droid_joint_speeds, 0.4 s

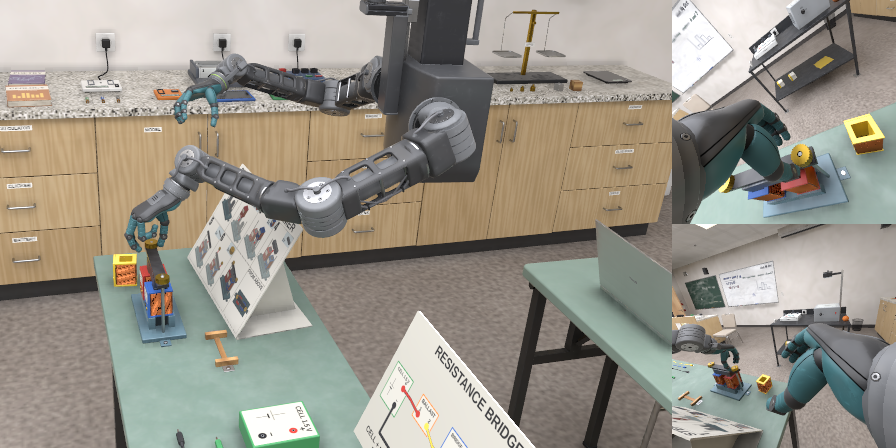R joints 13 62 -1 106 -76 53 -172, 542 -305 347, 6 72 -69, 95 17 25, 69, tips 15 5 124, 21 88 126, 4 89 125, -12 89 122. L joints 64 17 -70 73 26 -79 71, 686 84 167, 3 1 -100, -95 -31 -4, 41, tips 17 -16 125, 24 -72 125, 6 -72 126, -10 -40 66. Torso joints 414. Base. Camera 690 1808 1024, -23 -88 -42, -97 22 8

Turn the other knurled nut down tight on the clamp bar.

[-0.01, 0.01, 0.02, 0.00, 0.02, 0.01, -0.01, 0.29, 0.000, 0.000, 0.000, 0.000, 0.000, 0.000, 0.000, 0.000, 0.000, 0.000, 0.000, 0.000, -0.01, -0.19, -0.03, 0.00, -0.08, -0.16, 0.14, 0.65, 0.001, -0.002, 0.001, 0.000, 0.000, 0.000, 0.000, 0.000, 0.000, 0.000, 0.000, 0.000, -0.002, 0.000, 0.001, 0.003]
